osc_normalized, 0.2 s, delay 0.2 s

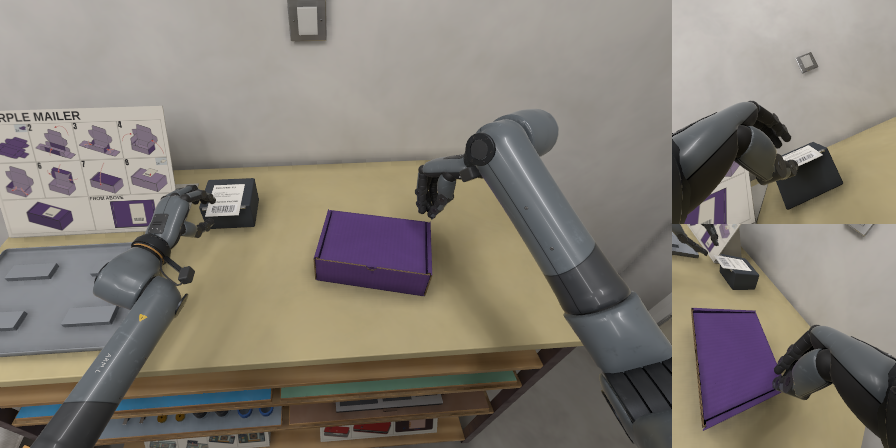R 645 -93 1004, -10 6 -99, 75 66 -3, 2, tips 17 35 124, 24 55 126, 6 53 125, -13 54 121. L 610 369 961, 78 -18 -60, -62 -14 -77, 30, tips 17 -24 123, 26 -70 125, 6 -70 125, -15 -70 121. Base. Camera 131 12 1444, 70 11 -70, 15 -99 0

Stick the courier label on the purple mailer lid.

[0.000, 0.000, 0.000, 0.000, 0.000, 0.000, 1.00, 0.006, 0.077, -0.035, -0.004, -0.056, -0.030, 0.000, -0.029, -0.019, 0.000, 0.000, 0.000, 0.041, -0.017, -0.032, 0.000, 0.000, 0.000, 0.37, 0.000, 0.000, 0.000, 0.000, 0.000, 0.000, 0.000, 0.000, 0.000, 0.000, 0.000, 0.000, 0.000, 0.000, 0.000]
